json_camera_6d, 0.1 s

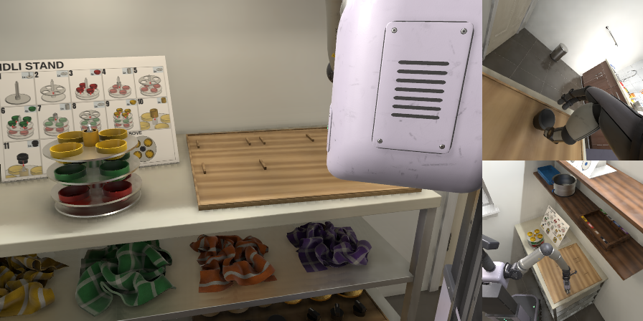R 336 -47 1003, 0 93 36, 98 8 -20, 45, tips 12 10 104, 20 68 105, 5 69 105, -8 34 55. Base. Camera 384, 0 -94 -35
{"arm": {"position": [0.336, -0.047, 1.003], "rotation": [0.217, -0.347, 0.912, 0.976, 0.077, -0.203], "gripper": 0.045, "thumb": [0.012, 0.010, 0.104], "index": [0.020, 0.068, 0.105], "middle": [0.005, 0.069, 0.105], "ring": [-0.008, 0.034, 0.055]}, "base": [0.000, 0.000, 0.000]}

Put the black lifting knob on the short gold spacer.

{"arm": {"position": [0.336, -0.042, 1.004], "rotation": [0.217, -0.347, 0.912, 0.976, 0.077, -0.202], "gripper": 0.048, "thumb": [0.012, 0.008, 0.104], "index": [0.020, 0.071, 0.105], "middle": [0.005, 0.071, 0.105], "ring": [-0.008, 0.034, 0.055]}, "base": [0.000, 0.000, 0.000]}
